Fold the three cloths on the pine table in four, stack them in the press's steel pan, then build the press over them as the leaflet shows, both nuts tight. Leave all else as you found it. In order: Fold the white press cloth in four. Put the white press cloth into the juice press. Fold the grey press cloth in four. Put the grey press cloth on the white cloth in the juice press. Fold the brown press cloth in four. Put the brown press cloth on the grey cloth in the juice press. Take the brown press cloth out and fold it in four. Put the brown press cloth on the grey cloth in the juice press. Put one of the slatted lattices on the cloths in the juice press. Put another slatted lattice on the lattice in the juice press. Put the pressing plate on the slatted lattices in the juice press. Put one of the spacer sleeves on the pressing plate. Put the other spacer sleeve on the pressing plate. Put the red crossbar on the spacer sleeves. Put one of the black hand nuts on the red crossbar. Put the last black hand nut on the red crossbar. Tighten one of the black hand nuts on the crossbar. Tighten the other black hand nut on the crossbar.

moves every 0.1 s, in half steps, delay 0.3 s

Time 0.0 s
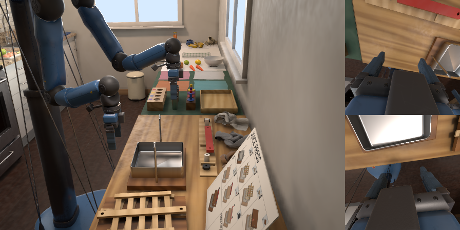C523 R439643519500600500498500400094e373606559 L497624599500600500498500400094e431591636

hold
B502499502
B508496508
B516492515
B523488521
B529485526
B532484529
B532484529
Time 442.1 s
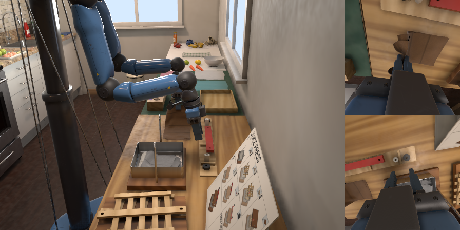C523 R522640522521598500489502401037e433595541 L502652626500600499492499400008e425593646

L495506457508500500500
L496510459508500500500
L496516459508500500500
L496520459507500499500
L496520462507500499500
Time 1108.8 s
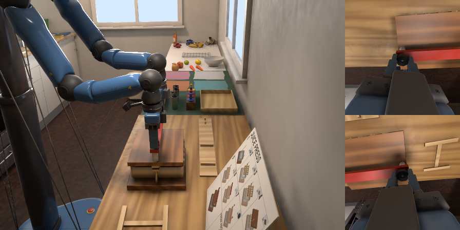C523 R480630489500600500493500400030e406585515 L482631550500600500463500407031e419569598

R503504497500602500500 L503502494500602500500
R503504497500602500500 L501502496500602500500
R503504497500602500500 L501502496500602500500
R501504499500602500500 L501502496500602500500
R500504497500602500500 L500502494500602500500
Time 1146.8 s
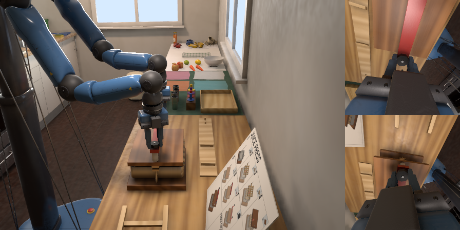C523 R480632490500600500404500473030e406585515 L482632551499600500400499503031e419568598

hold
hold
R503500494500522500500
R503500494500542500500
R503500494500548500500
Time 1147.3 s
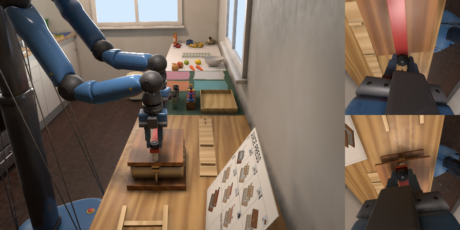C523 R480632490500600500400500501030e406585515 L482632551499600500405499531031e419568598

R503500494499546499500
R503500494499530499500
hold
R501500496500506500500
hold
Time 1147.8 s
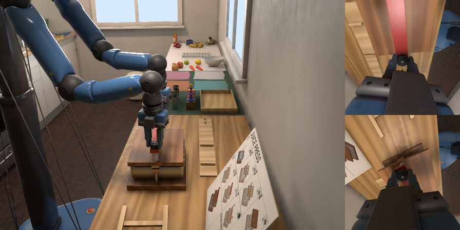C523 R480632490500600500406499533030e406585515 L482632551500600500405499531031e419568598

R501500496500506500500 L500500494499504499500
R501500496500514500500 L500500494499512499500
R501500496499522499500 L500500494500522500500
R501500496499526499500 L500500494500528500500
R501500496499526499500 L500500494500528500500
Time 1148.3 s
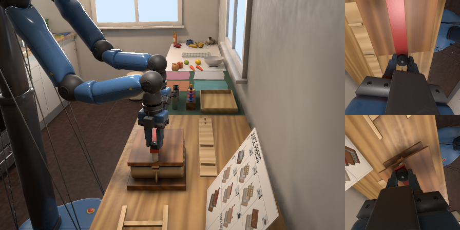C523 R480632490499600501406499535030e406585515 L482632551500600500405500532031e419568598

R501500496500518500500 L500500494499520499500
hold
hold
R501500496499514499500 L499500496500516500500
R501500496499524499500 L499500496500526500500
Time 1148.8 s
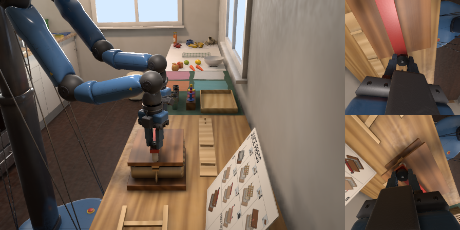C523 R480632489500600501413499550030e406585515 L482632551500600501411500546031e419568598

R501500496499528499500 L500500497500530500500
R501500496499526499500 L500500497500528500500
R501500496500518500500 L501500499500518500500
hold
hold
